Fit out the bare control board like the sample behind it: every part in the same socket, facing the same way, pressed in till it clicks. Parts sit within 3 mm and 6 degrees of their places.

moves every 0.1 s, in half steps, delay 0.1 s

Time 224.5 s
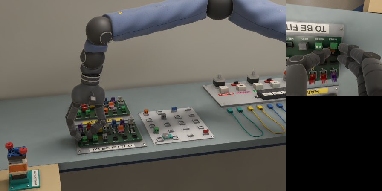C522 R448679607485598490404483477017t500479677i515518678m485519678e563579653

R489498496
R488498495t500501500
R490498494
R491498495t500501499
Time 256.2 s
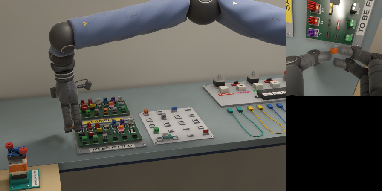C522 R438675613505600503525502403007t500483659i515517661m485508659e546574611

R510502562503536496500e496522496
R508506543502524499500e493522495
R505508520502512499500e494520492
R504508507
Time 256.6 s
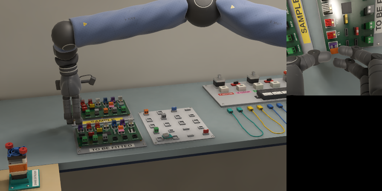C522 R440676625507600502501502400007t500483659i515517661m485508659e546575613

hold
hold
hold
Rt500503499i500494497
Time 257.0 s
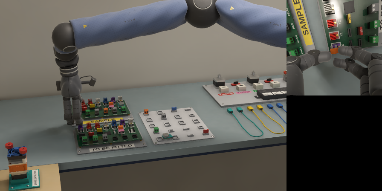C522 R440677626507600503501503400007t500483659i515517661m485508659e545576613

hold
R504500496
hold
hold
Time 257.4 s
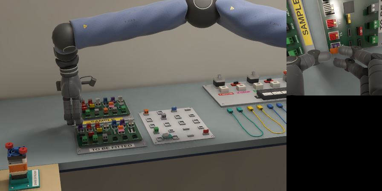C522 R440678626507600503501503400007t500483659i515517660m485508659e545576613

hold
R504500498
R504504498497502499500
R504508498
R504508498
R503506496
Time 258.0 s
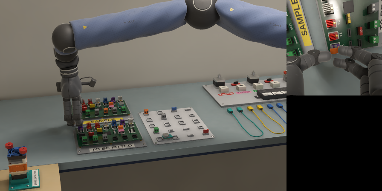C522 R440679626508600501500502400007t500483659i515517660m485508659e545577613

R503504496
R504504498
R504496498
hold
